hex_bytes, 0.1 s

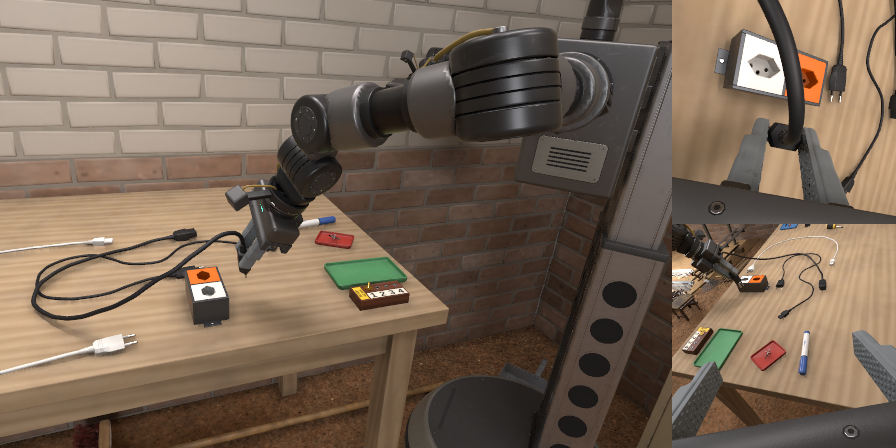R 142 182 1230, -64 40 -65, -71 0 70, 110. L -124 358 704, -48 84 24, -32 -43 84, 26. Camera 464, 3 38 92, 100 -8 0

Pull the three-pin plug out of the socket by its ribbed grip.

8008008018008008000007AC7D684173A7D87B5FFF
